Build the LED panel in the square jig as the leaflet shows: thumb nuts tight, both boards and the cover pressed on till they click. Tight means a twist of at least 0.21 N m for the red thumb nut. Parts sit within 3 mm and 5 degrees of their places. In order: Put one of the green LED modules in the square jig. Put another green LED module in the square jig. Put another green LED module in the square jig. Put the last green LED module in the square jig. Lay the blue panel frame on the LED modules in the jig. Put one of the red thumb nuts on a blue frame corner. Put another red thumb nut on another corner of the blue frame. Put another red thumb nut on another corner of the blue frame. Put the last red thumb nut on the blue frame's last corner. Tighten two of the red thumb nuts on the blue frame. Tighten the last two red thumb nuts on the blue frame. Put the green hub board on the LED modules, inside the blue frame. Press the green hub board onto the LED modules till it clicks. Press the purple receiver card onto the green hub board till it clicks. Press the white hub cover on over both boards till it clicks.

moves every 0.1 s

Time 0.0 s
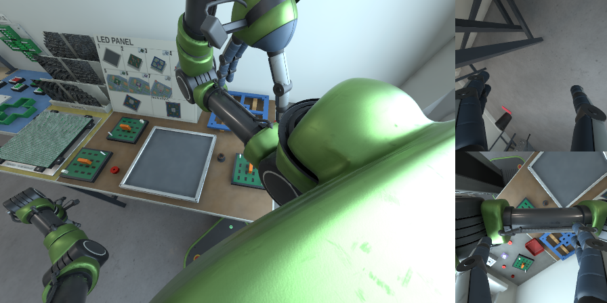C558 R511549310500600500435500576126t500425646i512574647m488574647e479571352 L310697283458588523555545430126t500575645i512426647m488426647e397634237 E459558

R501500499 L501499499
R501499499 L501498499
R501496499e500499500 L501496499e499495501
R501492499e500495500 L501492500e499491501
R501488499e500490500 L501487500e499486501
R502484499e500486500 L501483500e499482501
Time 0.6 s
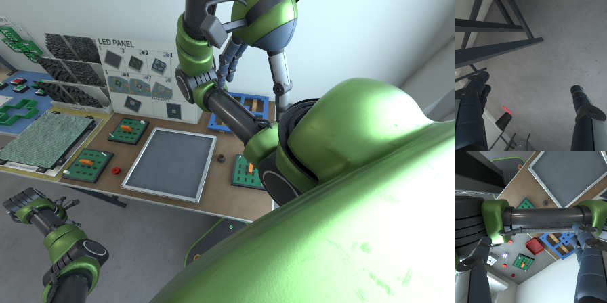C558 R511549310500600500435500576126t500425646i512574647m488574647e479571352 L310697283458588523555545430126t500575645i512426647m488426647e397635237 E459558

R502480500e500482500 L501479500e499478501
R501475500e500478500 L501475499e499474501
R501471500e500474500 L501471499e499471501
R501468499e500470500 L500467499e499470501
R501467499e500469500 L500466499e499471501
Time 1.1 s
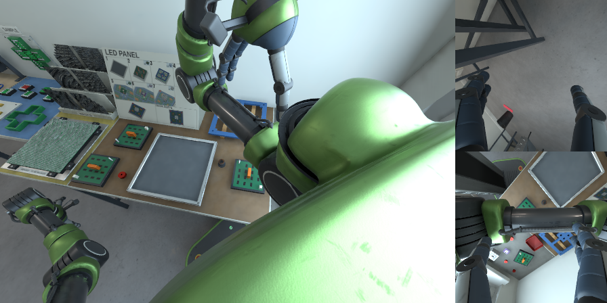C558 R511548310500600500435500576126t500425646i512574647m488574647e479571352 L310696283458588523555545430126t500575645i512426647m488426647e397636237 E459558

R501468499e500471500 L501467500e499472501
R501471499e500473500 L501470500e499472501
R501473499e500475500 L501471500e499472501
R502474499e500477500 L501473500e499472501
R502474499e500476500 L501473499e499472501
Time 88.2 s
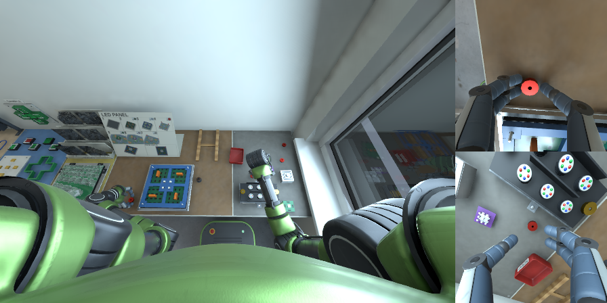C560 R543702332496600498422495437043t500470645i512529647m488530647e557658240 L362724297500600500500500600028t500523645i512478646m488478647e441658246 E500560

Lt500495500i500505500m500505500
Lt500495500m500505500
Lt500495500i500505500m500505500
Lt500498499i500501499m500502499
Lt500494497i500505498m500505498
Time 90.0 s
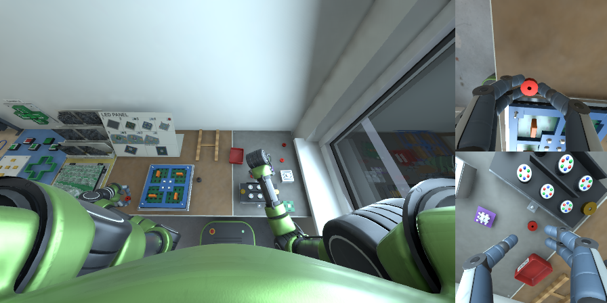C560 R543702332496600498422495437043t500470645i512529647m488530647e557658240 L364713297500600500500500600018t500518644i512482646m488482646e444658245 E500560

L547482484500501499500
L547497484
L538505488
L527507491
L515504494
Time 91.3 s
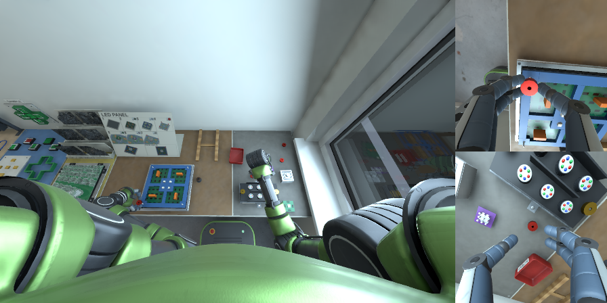C560 R542702332496600498422495437043t500470645i512529647m488530647e557658240 L382710291500600500501500600018t500518644i512482646m488482646e460656237 E500560

L502504500
L503506500
L502506500
L501506499
L501506499
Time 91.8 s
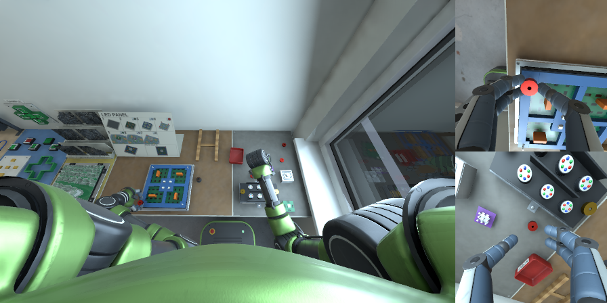C560 R542702332496600498422495437043t500470645i512529647m488530647e557658240 L383713291500600500501500600018t500518644i512482646m488482646e461656237 E500560

L500506499
L500507499
L500508499
L500508499
L501506499500510500500
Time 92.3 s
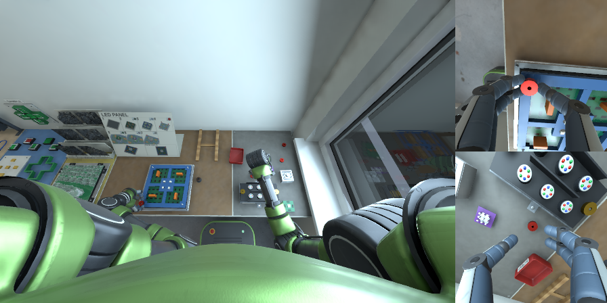C560 R543702332496600498422495437043t500470645i512529647m488530647e557658240 L383716291500600500501500600018t500517644i512482646m488482646e461656237 E500560

L501503499500531500500
L502503499500551500500
L500500499500493500500
hold
L500499499
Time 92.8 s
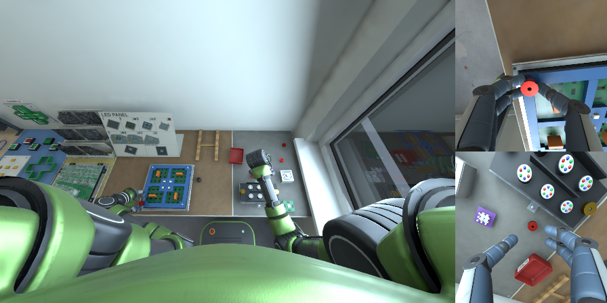C560 R543702332496600498422495437043t500470645i512529647m488530647e557658240 L383716291500600499515501599018t500518644i512482646m488483646e459657238 E500560

hold
hold
hold
Rt500498500i500502500m500501500 Lt500493498i500507498m500506499
Lt500498500i500502500m500501500
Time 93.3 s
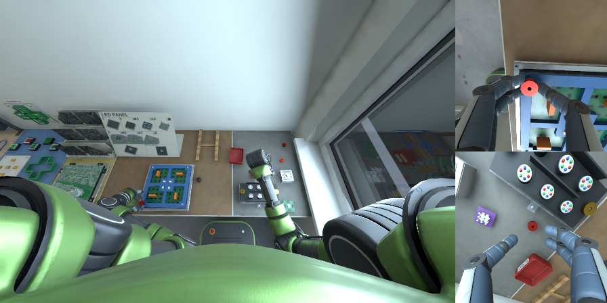C560 R542702332496600498422495437045t500468645i512530647m488530647e557658240 L383716291500600500506500600019t500518645i512482646m488482646e460657237 E500560

Lt500501500i500499500m500499500
Lt500502500i500498500m500498500
Lt500503500i500496500m500497500
Lt500505500i500494500m500494500
Lt500514500i500487500m500487500
Li500489500
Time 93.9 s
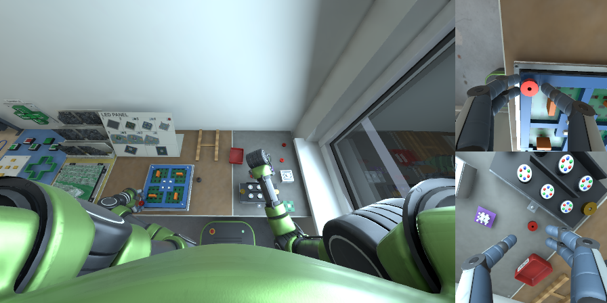C560 R543702332496600498422495437046t500468645i512531647m488530647e557658240 L383716291500600500506500600032t500525645i512475647m488476646e460657237 E500560

Lt500509500
hold
hold
L500499499
R502500500 L500496499
R507500503500502500500 L500490499
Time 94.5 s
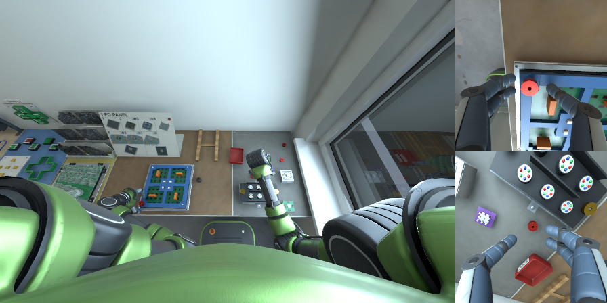C560 R543702332496600498422495437046t500468645i512531647m488530647e557658240 L383715291500600500506500600049t500533645i512467647m488467646e460657237 E500560

R516500509500504500500 L502482501
R530500518500508499500 L506469506500503500500
R544501527500511498500 L513461513500507500500
R557501535501515498500 L524461524500512500500
R566501541501517498500 L531469531501515500500
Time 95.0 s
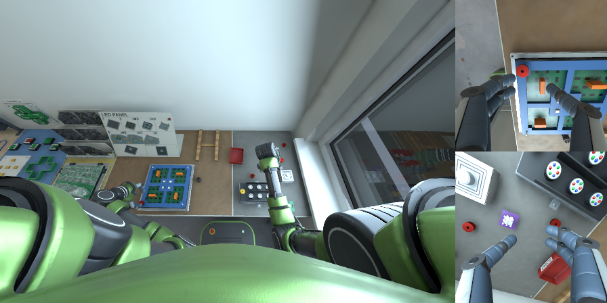C560 R558703342497600498414496449046t500468645i512531647m488530647e555658247 L388703296500600500514500599049t500533645i512467647m488467646e460657237 E500560

R570501543501518497500 L533477533501516500500
R571503543501518497500 L529484529501514499500
R567507540501517497500 L522489521500511499500
R558514535501515498500 L514493514500507499500
R542524525501511498500 L507496507
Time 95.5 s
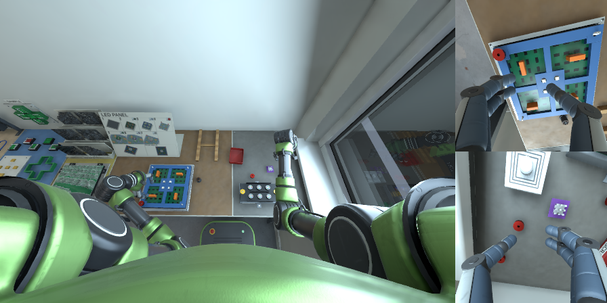C560 R582705357499600499405498469046t500468645i512531647m488530647e558655266 L397697306500600500530500595049t500533645i512467647m488467646e457657234 E500560

R526531515501507498500 L503498503
R513530506
R505523502
R501513500
R500506499
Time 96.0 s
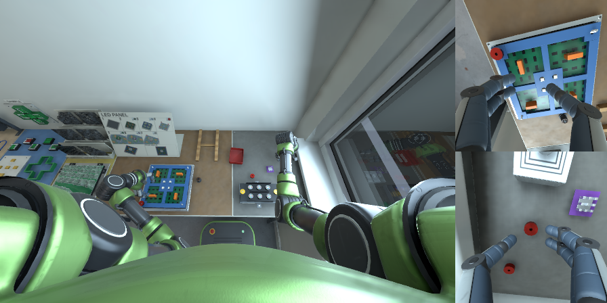C560 R589716361500600500403500475046t500468645i512531647m488530647e559654272 L398697307500600500531500595049t500533645i512467647m488467646e456657234 E500560

hold
hold
hold
R501509497t500501500i500498500m500498500
R502518496t500504500i500495500m500495500
R502523496
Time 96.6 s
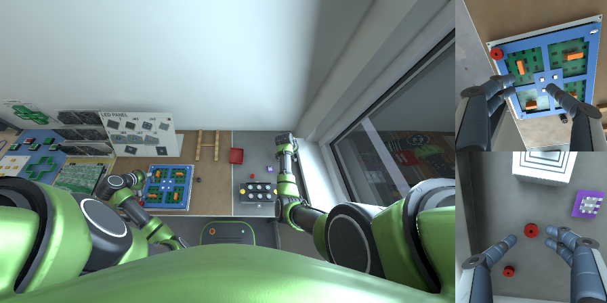C560 R589718361500600500403500474045t500468645i512531647m488530647e559654271 L398697307500600500531500595049t500533645i512467647m488467646e456657234 E500560

R502520498t500504500i500495500m500495500
R501513499t500504500i500495500m500495500
Rt500504500i500495500m500495500
R500502499t500504500i500495500m500495500
Rt500504500i500495500m500495500
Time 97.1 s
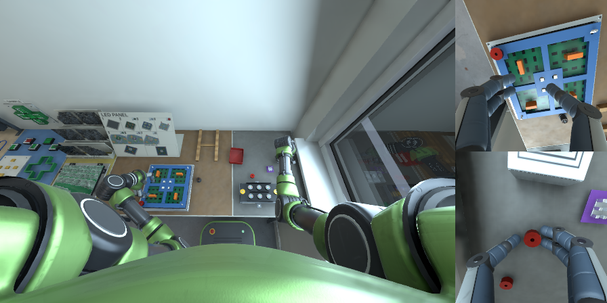C560 R590724360500600500403500475030t500475645i512522647m488522647e560654272 L398697307500600500531500595049t500533645i512467647m488467646e456657234 E500560

Rt500504500i500495500m500495500
Rt500504500i500495500m500495500
Rt500504501i500495500m500495500
Rt500499500i500495500m500498500
Ri500494500m500500499
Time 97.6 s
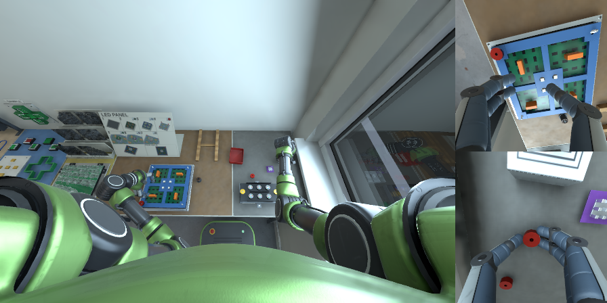C560 R590724361500600500403500475022t500479646i512517647m488517647e560654272 L398697307500600500531500595049t500533645i512467647m488467646e456657235 E500560

Rt500505498i500496498m500496498
Rt500511496i500494497m500492497
Rt500516495i500492496m500490497
Rt500513496
Ri500491497m500490497
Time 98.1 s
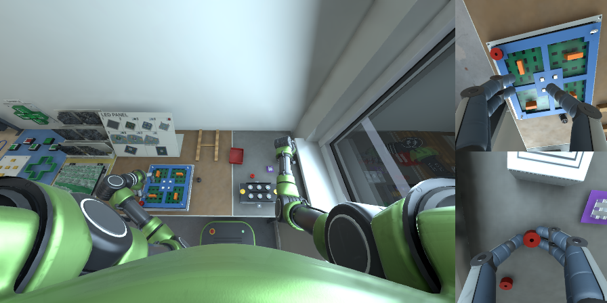C560 R590724360500600500403500475019t500481644i512516646m488517646e560654272 L398697307500600500531500595049t500533645i512467647m488467646e456657234 E500560

hold
Rm500489496
R500495499 L497499499
R500488499 L492499499500498500500
R500475499 L481499499501496500500
R500460499 L468499499500493500500
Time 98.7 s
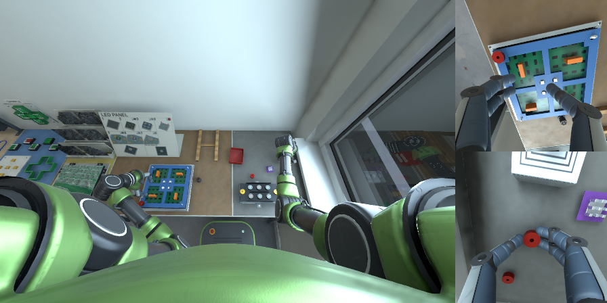C560 R590720360500600500403500475019t500481645i512516646m488516646e559654271 L394697307500600500529500596049t500533645i512467647m488467646e455657236 E500560

R498449498 L455499499500490501500
R493442496500498500500 L446499500500488501500
R481445491500494500500 L445499500500488501500
R463454482500489500500 L451499500500489500500
R446468474500484501500 L461499499500491500500
